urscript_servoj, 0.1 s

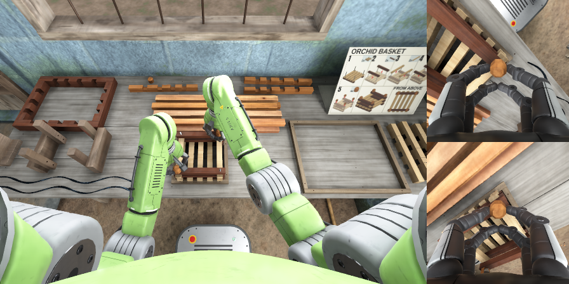R joints -23 -4 63 41 136 126 -78, 501 -15 912, 0 0 -100, -54 -84 0, 24, tips 18 -20 146, 18 21 147, -18 7 142, -18 -6 142. L joints -11 -29 46 98 115 154 78, 369 145 911, 0 0 -100, -67 74 0, 24, tips 18 21 146, 18 -20 146, -18 -7 142, -18 7 142. Torso joints 780. Base. Head 0 62. Camera 97 1 1607, 47 0 -88, 0 -100 0
servoj([-0.4092, -0.0665, 1.1018, 0.7233, 2.3670, 2.1967, -1.3607]) # right
rq_move(206) # right
set_thumb([0.018, -0.020, 0.146]) # right
set_index([0.018, 0.021, 0.147]) # right
set_middle([-0.018, 0.007, 0.142]) # right
set_ring([-0.018, -0.006, 0.142]) # right
servoj([-0.1842, -0.5103, 0.7982, 1.7158, 2.0062, 2.6792, 1.3616]) # left
rq_move(205) # left
set_thumb([0.018, 0.021, 0.146]) # left
set_index([0.018, -0.020, 0.146]) # left
set_middle([-0.018, -0.007, 0.142]) # left
set_ring([-0.018, 0.007, 0.142]) # left
set_torso([0.780])
set_base([0.000, 0.000, 0.0000])
set_head([-0.0014, 1.0813])

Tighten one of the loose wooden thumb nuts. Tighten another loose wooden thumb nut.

servoj([-0.4183, -0.0103, 1.0063, 0.7854, 2.3467, 2.2238, -0.8892]) # right
rq_move(236) # right
set_thumb([0.019, -0.010, 0.143]) # right
set_index([0.018, 0.007, 0.142]) # right
set_middle([-0.018, 0.008, 0.142]) # right
set_ring([-0.018, -0.007, 0.142]) # right
servoj([-0.2074, -0.5440, 0.8846, 1.6389, 2.0599, 2.6153, 0.9589]) # left
rq_move(236) # left
set_thumb([0.018, 0.009, 0.142]) # left
set_index([0.018, -0.005, 0.141]) # left
set_middle([-0.018, -0.005, 0.142]) # left
set_ring([-0.018, 0.005, 0.142]) # left
set_base([0.000, 0.000, 0.0001])
set_head([-0.0011, 1.0799])
